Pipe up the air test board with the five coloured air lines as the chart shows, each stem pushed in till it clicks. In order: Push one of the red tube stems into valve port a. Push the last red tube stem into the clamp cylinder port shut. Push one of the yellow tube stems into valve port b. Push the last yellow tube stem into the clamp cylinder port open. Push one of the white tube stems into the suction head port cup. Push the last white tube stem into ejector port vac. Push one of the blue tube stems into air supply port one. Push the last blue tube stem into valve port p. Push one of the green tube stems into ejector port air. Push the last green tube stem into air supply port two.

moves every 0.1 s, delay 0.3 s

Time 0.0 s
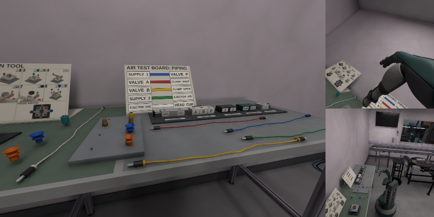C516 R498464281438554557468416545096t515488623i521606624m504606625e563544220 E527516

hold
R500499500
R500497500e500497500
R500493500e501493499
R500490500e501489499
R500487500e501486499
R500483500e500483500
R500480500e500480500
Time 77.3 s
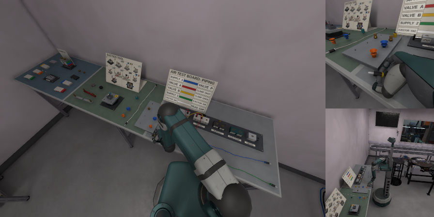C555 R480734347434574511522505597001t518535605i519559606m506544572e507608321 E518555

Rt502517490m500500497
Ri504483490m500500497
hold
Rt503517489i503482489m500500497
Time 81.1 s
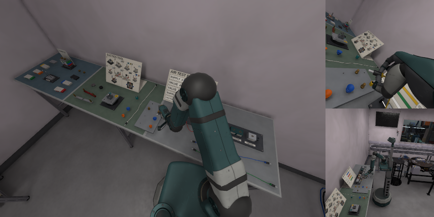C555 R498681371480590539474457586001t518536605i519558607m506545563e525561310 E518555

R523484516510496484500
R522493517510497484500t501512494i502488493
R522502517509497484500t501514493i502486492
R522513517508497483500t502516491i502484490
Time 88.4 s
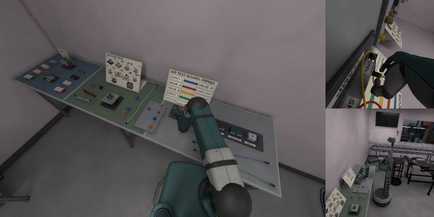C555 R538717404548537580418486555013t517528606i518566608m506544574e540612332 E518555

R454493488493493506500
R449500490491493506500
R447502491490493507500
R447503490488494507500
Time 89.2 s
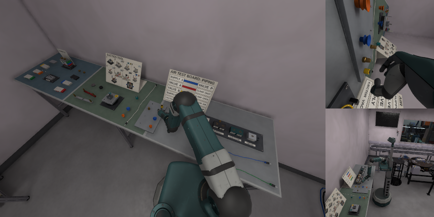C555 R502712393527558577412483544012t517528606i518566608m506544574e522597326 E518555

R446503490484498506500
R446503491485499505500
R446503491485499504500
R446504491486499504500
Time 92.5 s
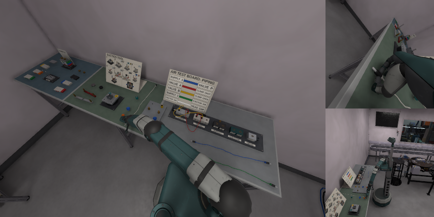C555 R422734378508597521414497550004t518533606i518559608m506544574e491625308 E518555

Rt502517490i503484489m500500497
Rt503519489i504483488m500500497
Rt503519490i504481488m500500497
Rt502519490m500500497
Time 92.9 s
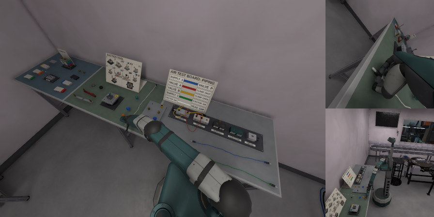C555 R422734378508597521414497550001t518534605i519557607m507544573e491625308 E518555

Rm500500497
Rm500500497
hold
Rm500500497
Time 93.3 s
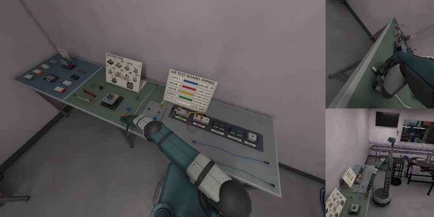C555 R422734378508597521414496550000t518535605i519557607m507544569e491625308 E518555

R500500501497504501500
R500500501494508503500m500500497
R501500501492511505500
R501500500492513506500t502515492i504484489m500501498
R501500501491514507500t502511495i503487492m500501498
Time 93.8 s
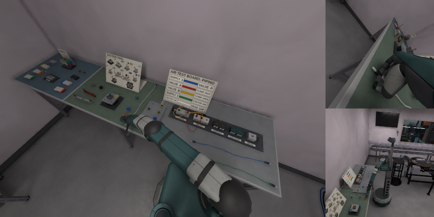C555 R422734378508598519415497552000t518535605i519557607m507544565e491625308 E518555

R501500501491515507500t501507497i502491495
R501501500492515507500
R501501499492514508500
R501501499493514508500t501509496i502490494m500500501
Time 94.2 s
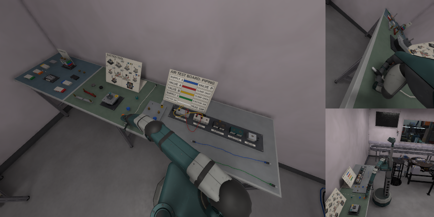C555 R422734378502600507426497567001t518535605i519557607m507545562e492626309 E518555

R501501500493514509500t502511495i502488492
R501501500494515509500t502513494i502486491
R501502499494514510500t503515492i502484490
R501502499494514510500t503517491i504483489
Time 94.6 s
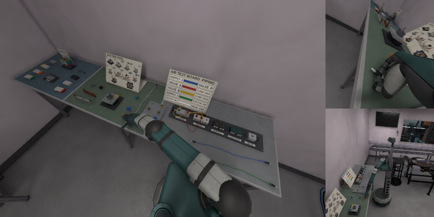C555 R422734378491600496442498581001t518535605i520557608m507545562e492625309 E518555

R501502499495514511500t503519490i504481487
R501502499495513511500
R501502499495513511500
R501502499496513512500
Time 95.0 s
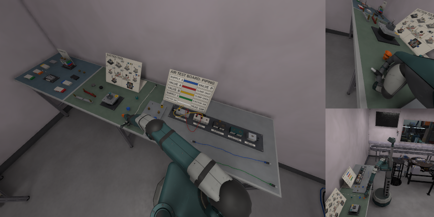C555 R422734377475596491461499592001t518535605i519557607m507545562e493624310 E518555

R501503499497512513500
R501503499497512514500
R501503498497512514500
R500503498498511515500
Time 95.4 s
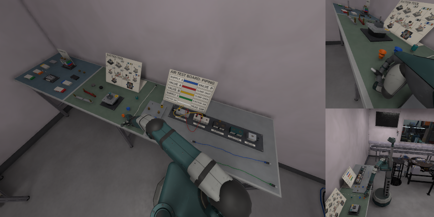C555 R421734377458590491479500598000t517536605i519557607m507545562e493623310 E518555

R500503498499509515500
R500504499499508513500
R501504499499506511500
R501503499500504507500
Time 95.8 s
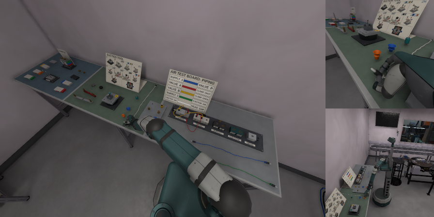C555 R421733377439579497496501600000t517536605i519557607m507545562e493624310 E518555

hold
hold
R500492499
R500479499
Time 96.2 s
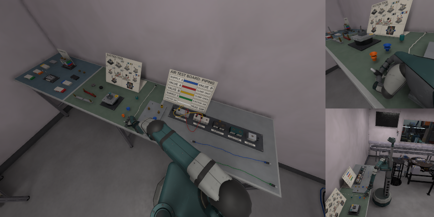C555 R420733378427569502505502600000t517536605i519557607m507545562e493627310 E518555

R499463500500499499500t503520489i504480487
R499452500500499498500t503518490i504482488
R499446501500499498500t502516492i503484490
R499443501500499498500t503518490i504482488
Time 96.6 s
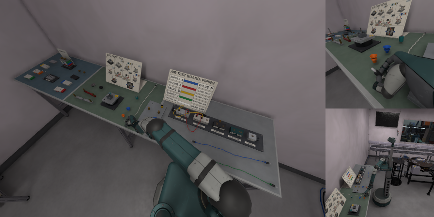C555 R421729377427568502505502600000t517536605i519557607m507545562e493622310 E518555

R499442501500499498500t503520488i504480486
R499442501500499498500
R499442501499499497500i504480486
R499442501499499497500
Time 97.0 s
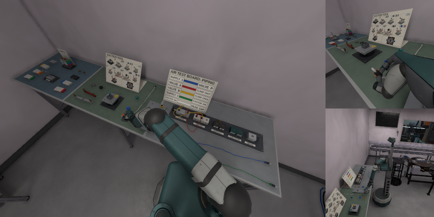C555 R421708378429570502504502600000t517536605i519557608m507545562e493601310 E518555

R499443501500498497500
R499443501500498497500t504518490i504481487
R499442501500498497500t503516492i503483489
R499442502499499497500t503512494i503486492
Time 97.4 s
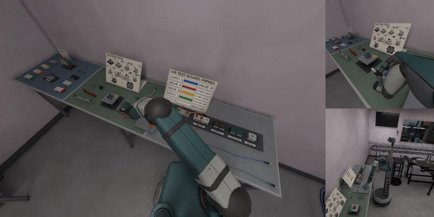C555 R421684379431572500503502600000t517536605i519557608m507545562e497581306 E518555

R499442502499499497500t502509496i502489494m500500499
R499443502499498497500i502490494
R498443502500498496500t501509496
R499443502499498496500m500500501
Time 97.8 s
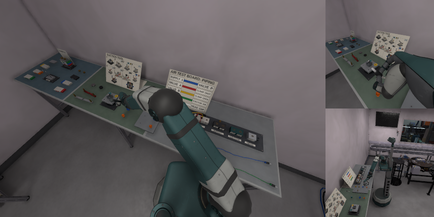C555 R421660379434575499501502600000t517536605i518557608m507545562e503565300 E518555

R499443502499498496500
R499443502499498497500
R500443501499498497500
R500443501499498496500
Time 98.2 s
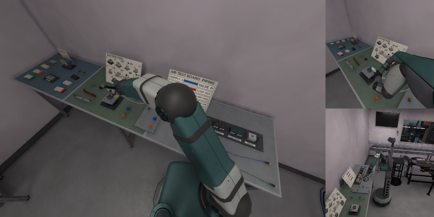C555 R420636380438578497499503600001t517535606i518557608m507545562e508555294 E518555

R501442501499498496500
R502443501499499496500
R505444500499499496500
R509445499499498495500
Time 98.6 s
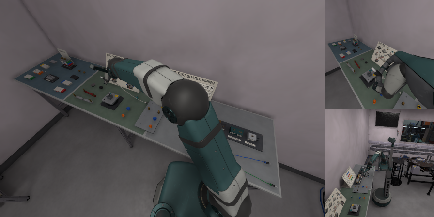C555 R421612381442581494496505600001t517535606i518557608m507545563e512550290 E518555

R517448496498498495500
R526452493498499494500
R537462489498500494500t502512494i503488493
R545472486497500493500t502514493i503486491
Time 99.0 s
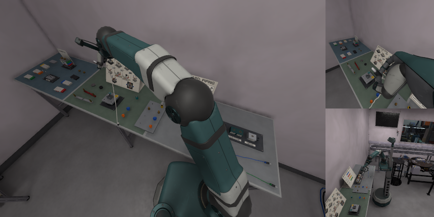C555 R423588381447584491494506600001t517535606i518557608m507545563e513548289 E518555

R550482483497500493500t502516491i504484489
R552490483497500493500t502518490i504483488
R553497482496500493500t502519488i504481486
R554501482496501492500t503520488i505480486
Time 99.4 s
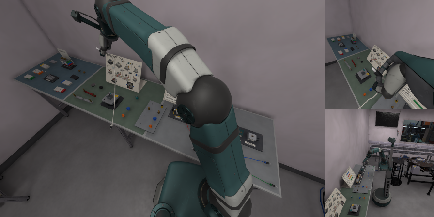C555 R437572376455588488495510599001t517535606i518557608m507545563e520543285 E518555

R554505482496500492500
R554508482496500492500
R553512483496500493500
R552516483497500493500
